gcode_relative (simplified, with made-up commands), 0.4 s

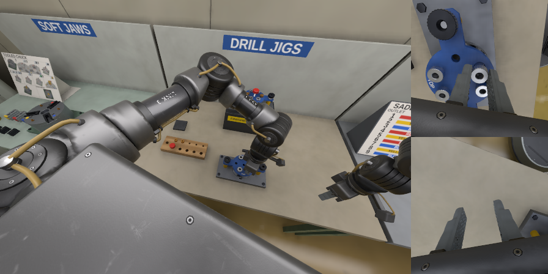R 441 -310 170, 0 0 -100, -73 68 -1, 40. L 430 -25 111, 0 0 -100, -100 10 0, 23. Base. Head 28 54. Camera 115 34 709, 52 28 -81, 47 -88 0

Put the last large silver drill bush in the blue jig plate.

T2 G91 G1 X0.4 Y-0.8 Z-9.9 A0.0 B0.0 C0.0 S0.0
